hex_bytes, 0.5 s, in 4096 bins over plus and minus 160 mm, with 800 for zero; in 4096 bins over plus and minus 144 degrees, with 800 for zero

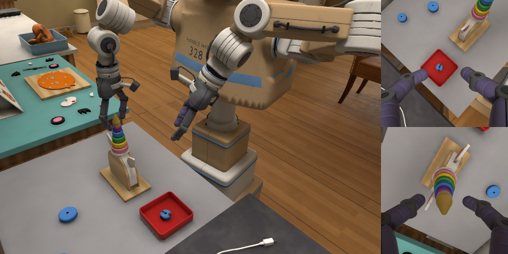R -215 459 731, 0 100 1, -34 1 -94, 51, tips 0 -35 146, 0 33 146. L -28 397 598, -49 87 5, 8 -1 100, 43, tips 0 30 146, 0 -30 146. Base. Camera 704, 1 55 84, 100 -1 0

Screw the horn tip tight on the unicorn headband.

7FF8006DE800800800900800800800800800800800800800800800800A7D800800800800800800800800800
